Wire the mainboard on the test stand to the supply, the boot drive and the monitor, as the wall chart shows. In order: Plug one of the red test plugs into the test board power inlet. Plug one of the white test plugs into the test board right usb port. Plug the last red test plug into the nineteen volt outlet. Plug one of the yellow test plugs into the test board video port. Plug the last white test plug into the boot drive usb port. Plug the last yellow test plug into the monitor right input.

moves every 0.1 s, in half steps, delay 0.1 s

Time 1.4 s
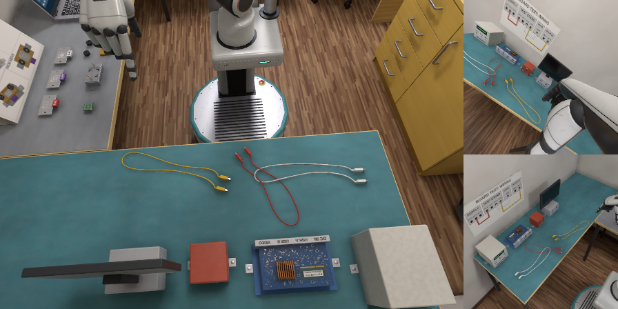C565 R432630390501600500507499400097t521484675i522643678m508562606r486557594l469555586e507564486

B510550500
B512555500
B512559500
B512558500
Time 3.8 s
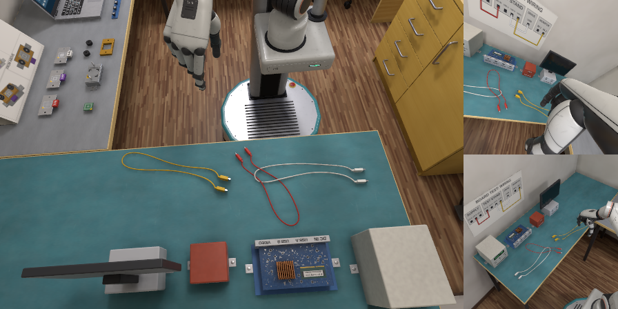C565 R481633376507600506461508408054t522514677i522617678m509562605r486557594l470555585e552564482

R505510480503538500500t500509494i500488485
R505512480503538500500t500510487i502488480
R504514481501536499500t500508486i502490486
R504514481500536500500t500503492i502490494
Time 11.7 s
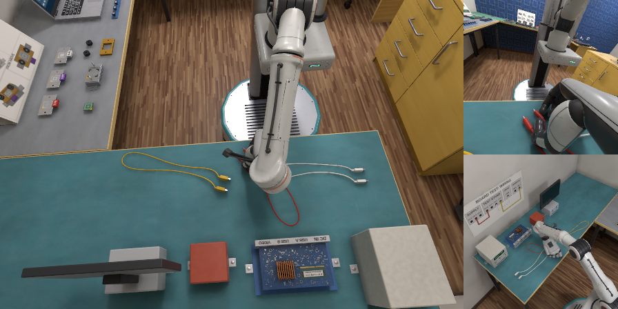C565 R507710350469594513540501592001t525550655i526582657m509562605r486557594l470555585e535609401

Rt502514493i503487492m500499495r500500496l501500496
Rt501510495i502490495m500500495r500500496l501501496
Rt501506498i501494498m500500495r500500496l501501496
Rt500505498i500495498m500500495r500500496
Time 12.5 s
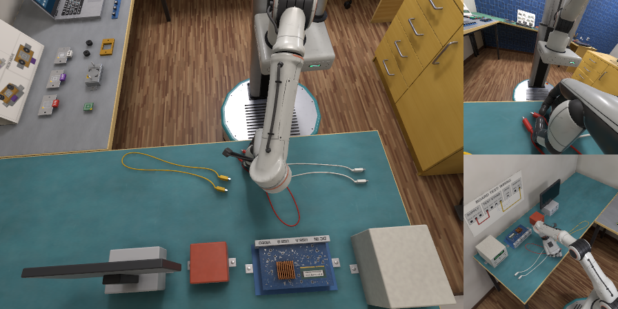C565 R507707350469594513540501592000t525553654i526579656m509561594r486558584l470558576e535606402

R517434488499478501500m500501497r499501497l500501497
R525444482499470501500t501509496i501491496m500502498r500502497
R529460478499466501500t502511495i502490495m500502498
R530474476500464500500t502513494i502488494r500502499
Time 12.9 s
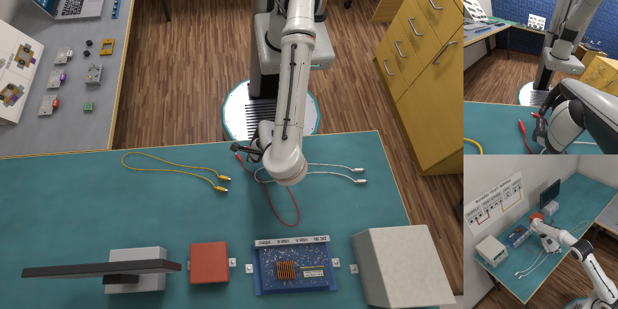C565 R511694346467594506523502597000t524553654i526578656m509563590r486559580l469559573e541600406

R530478476500464500500t502515493i503487492
R529478475499462501500t502516492i503485491
R530480476499464501500
R529482478500464500500
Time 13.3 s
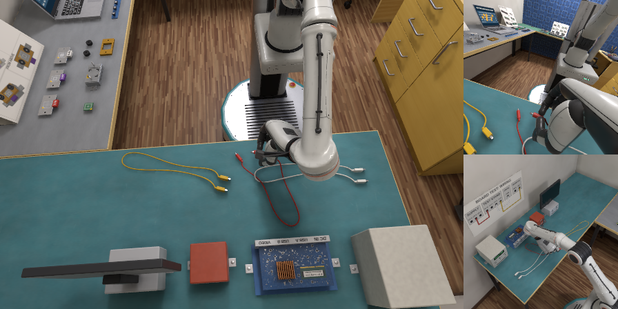C565 R518690340467594495494503600000t524553654i526578656m509564589r486561580l469559573e548597408

R528480476500464500500
R526482475500464500500
R528486476500464500500
R526486475499464501500
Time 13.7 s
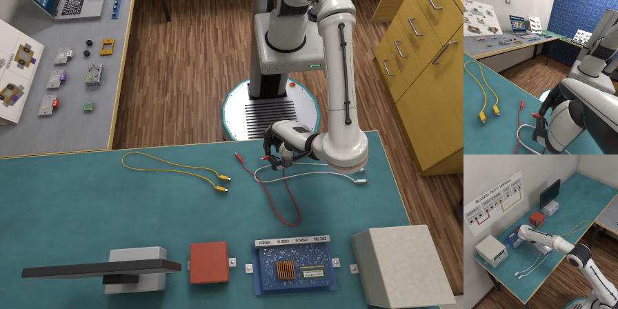C565 R524686334470594487467502594000t524553654i526578656m509564589r486561580l469559573e553594410

R529488475499464499500
R529492475500464500500
R527494474500464500500
R527496471500462500500
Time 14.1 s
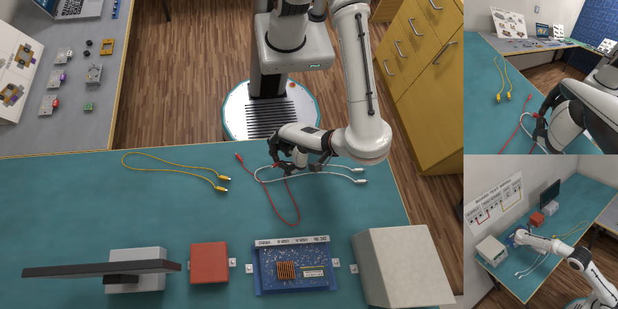C565 R531684328474594479443502582000t524553654i526578656m509564589r486561580l469559573e557591413

R527494471500462500500
R529494472500464500500
R529496472500464500500
R527498471500464500500
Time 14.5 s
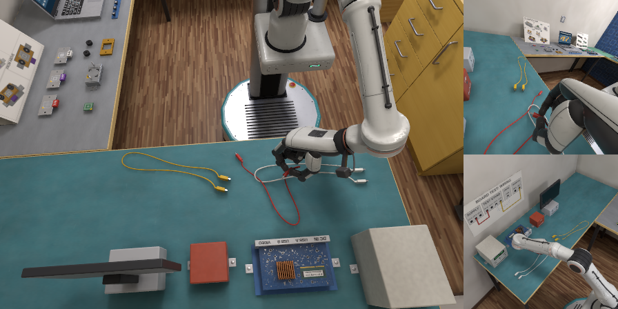C565 R537684321481595474422501563000t524553654i526578656m509564589r486561580l469559573e560589416

R527500471500462500500
R526500469500464500500
R527500468501464499500
R529504469501462499500
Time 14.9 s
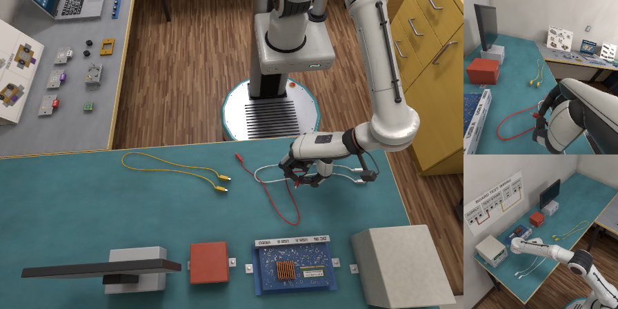C565 R544684313488595471408500539000t524553654i526578656m509564589r486561580l469559573e562588417

R527510468500462500500
R526516464500464500500
R526526458501466501500
R521540448500472500500
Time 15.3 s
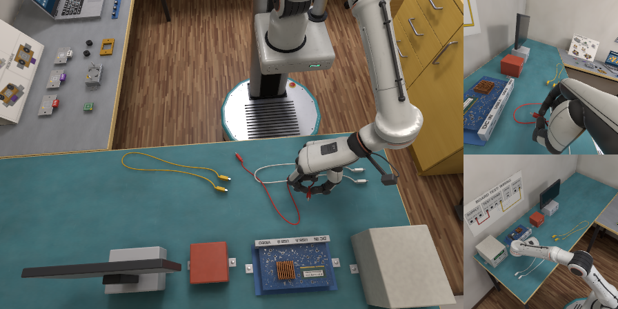C565 R550688305496596471401500512000t524553654i526578656m509564589r486561580l469559573e563589417

R515548437500480500500
R507542440
R501528455
R498512473496500499500
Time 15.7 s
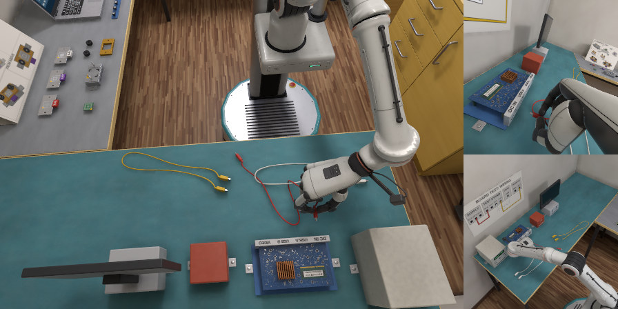C565 R554697293499596472400499500000t524553654i526578656m509564589r486561580l469559573e565599408

R498502487
R497498497
Rt502512494i502488493m500501499r499501499l500501499
Rt502507497i501493496r499501498
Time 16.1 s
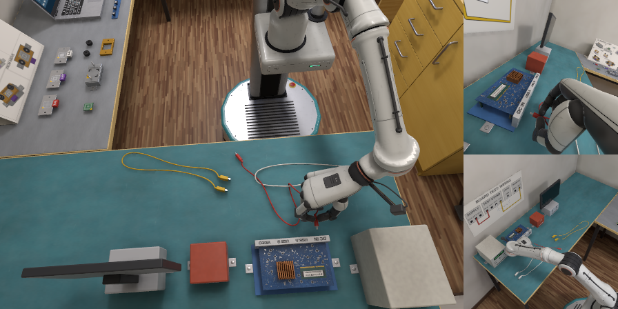C565 R554698290499596471400499500000t524553654i526578656m509564589r486561580l469559573e565601407

Rt502506497i501494497
hold
hold
hold
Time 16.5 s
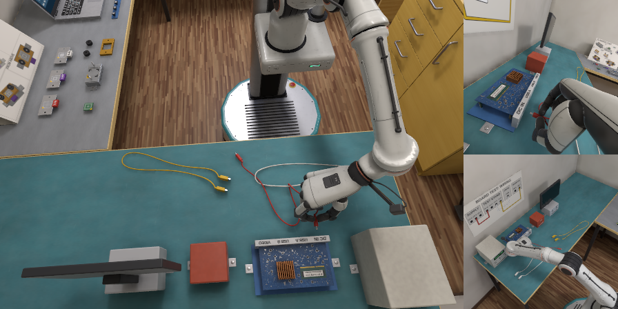C565 R554698290499596470400499500000t525553654i526578656m509565588r485561578l468560572e565601407

R500500494
R501502487500498497500
R501504487
R500502489
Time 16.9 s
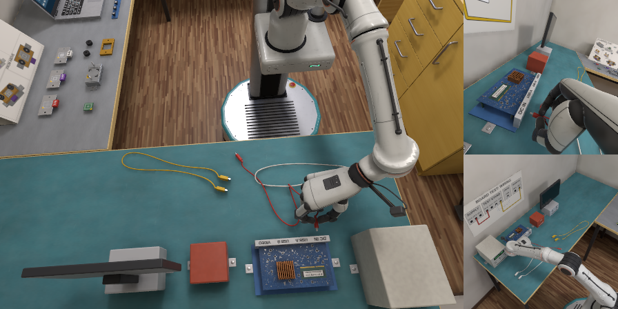C565 R554698288500596471400500499000t525553654i526578656m509565588r485561578l468560572e565602406

R501498490
R500498492
R500498494
R498498496
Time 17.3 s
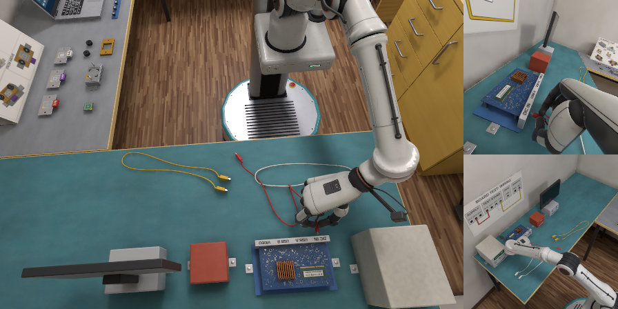C565 R554699286501596471400501499000t525553654i526578656m509565588r485561578l468560572e565605404

R500498494
R500498494m500499501r500500501
R498498496t502508496i502492495l501499501
Rt502510495i502490494
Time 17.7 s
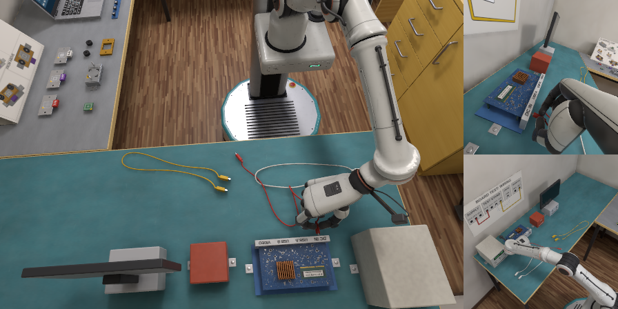C565 R555699285501596471400501499000t525553654i526579656m509564589r485561579l468560572e565605404

Rt502512495i502489494
Rt502514494i502487493
Rt503515493i503486492
Rt503516492i503485491
Rt503517492i503483491
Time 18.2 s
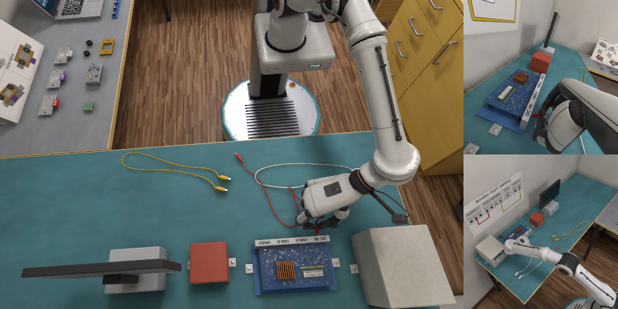C565 R555699284501596470400501499000t524553654i526579656m509564589r485561580l469559573e565605404

hold
hold
R505496494i494481487
R508496491
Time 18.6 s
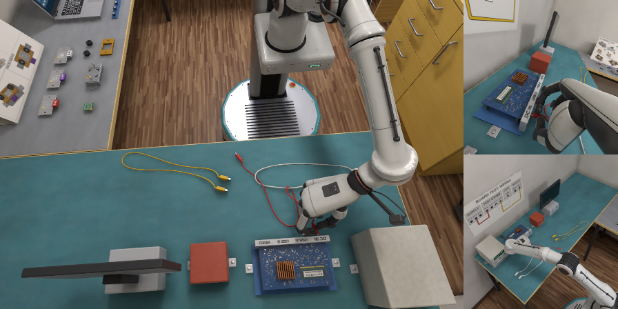C565 R553699284501596470400501500000t523555654i537578659m509564589r485561580l469559573e565606403

R507496490t507515492i495481486
R502496489i499481488
R502498489t509516491i502482489
R501498487
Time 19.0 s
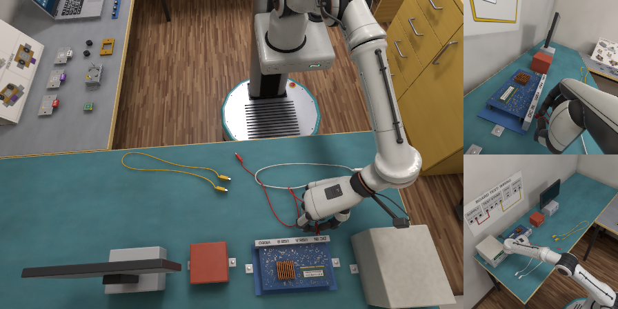C565 R555699283501596471400501499000t522554654i528579657m509564589r485561580l469559573e565608402

R502496486
R501496484i504484490
R501498487
R501498490t503517491i504483490
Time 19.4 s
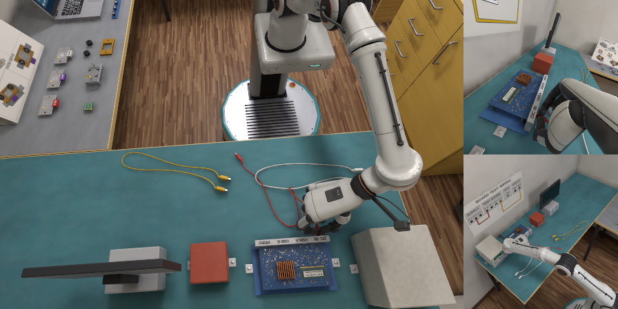C565 R555699281501596471400501499000t524554654i526578657m509564589r485561580l469559573e565610401

hold
R501498490
hold
hold
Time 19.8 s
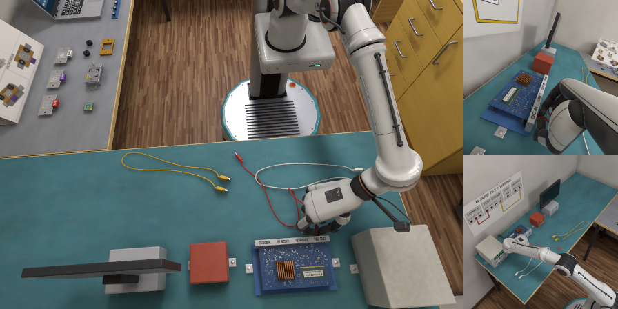C565 R555699281501596470400501499000t522554654i526579657m509564589r485561580l469559573e565610401

hold
R501498496t502508496i502491495
R500498500t501500500i500499500
R499498501t500499500i500501500
Rt500498500i500502500
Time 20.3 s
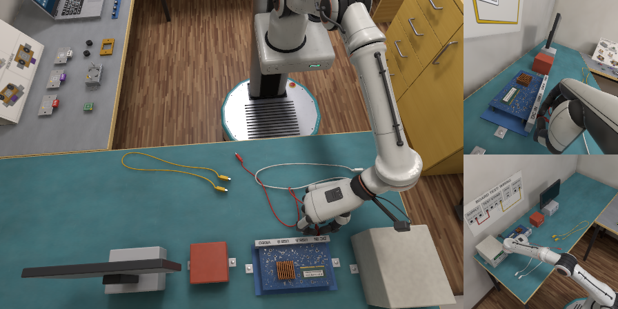C565 R555698281501595470400501499000t522553654i526580657m509564589r485561580l469559573e565609401

R499500504t500498500i500502500
Rt500497500i499503500
R499502513497498500500t501493501i499507500m500499506r500497504l501498503
R499506524494496500500m500499508r501496505l501497505
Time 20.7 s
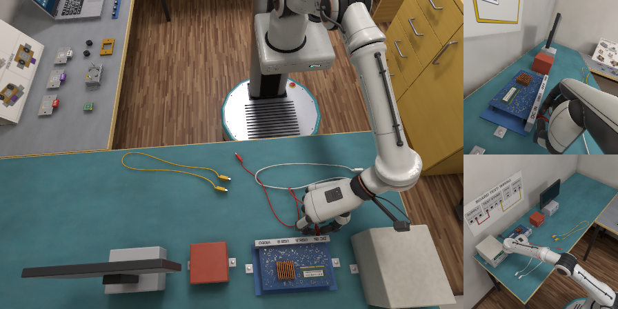C565 R555699281501595470400500498003t522549654i525584657m509563590r486560581l469559573e565608402

R500508530493494499500t502497500i500503499m500500508r500498508l501497508
R501506528493494499500m500500509r500499505
R501504520i500499500m500499507r500500503l500500504
R500500508m500499505r500500503l501500503
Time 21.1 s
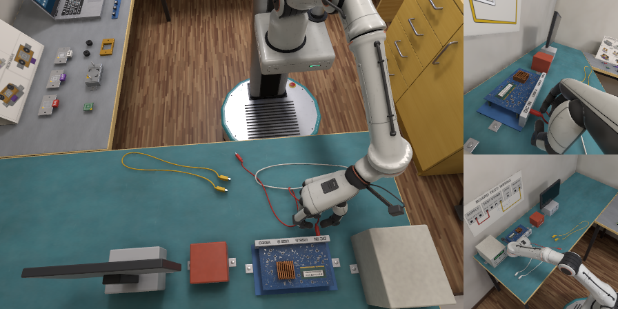C565 R555701287503594465400501494007t524546654i525587656m509562602r486557588l469556581e565600407

Rm500500503r500500503
Rr500500503l501500502
Rr500500503l500500502
hold
Rt500505500i501495500r500500502
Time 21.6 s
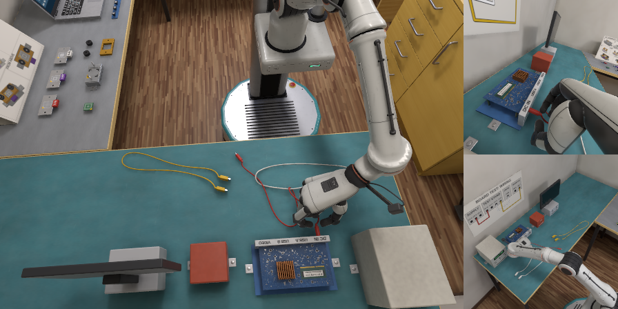C565 R555701287502594466400501495007t524546654i525587657m509562605r486557593l470556585e565601407

hold
Ri500495500
Rt500503501i500495500
Rt500502500i500495500
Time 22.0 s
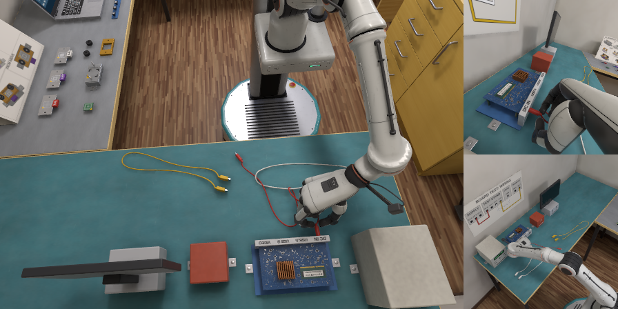C565 R555701287502594466400501495000t524551655i526581657m509562605r486557594l470556585e565601407

Rt500503500i500499500
Rt500504499i500500499
Rt500504500
Rt500505500
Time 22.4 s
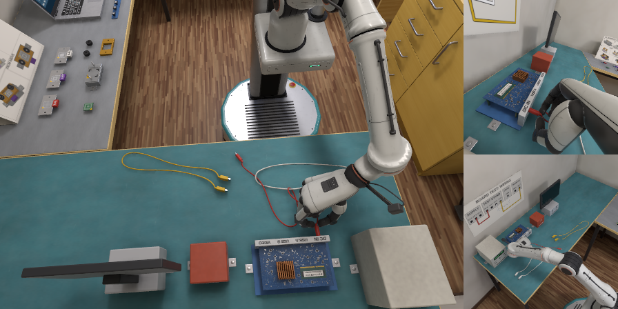C565 R555701287502594466400501495000t524554655i526581657m509562605r486557594l470556585e565601407

hold
Rt501500499i500498499
Rt502502498i501495498m500500499r500500498l501500498
Rt501503498m500499495r500500496l501500496
Rr500500496
Rm500500495r500500496l501501496
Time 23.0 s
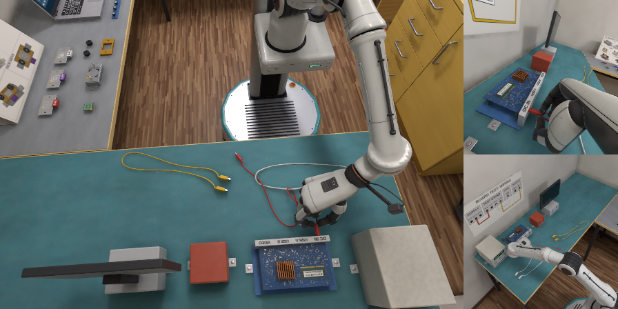C565 R555701287502594466400501495000t524554655i526581657m509562602r486557591l470556582e565601407

Rm500500495r500500496l501501496
Rr500500496
Rt501504498m500500496r500501496l500501497
Rm500500496r500501496l500501497
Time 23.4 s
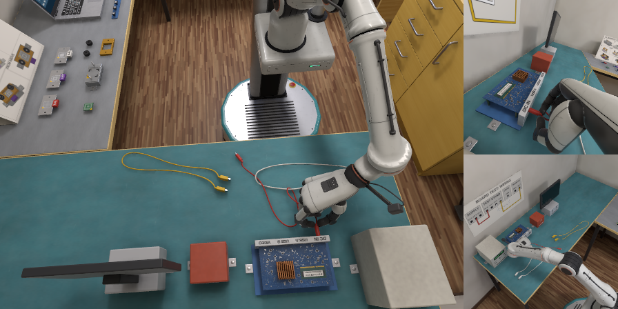C565 R555701287502594466400501495000t524555654i526581657m509562596r486557586l470557578e565601407

Ri501495497m500500496l500501497
R499496499i501495498m500501497r499501497l500501497
R498496496m500501497
R498494493t502505498m500502498r499502498l500501498
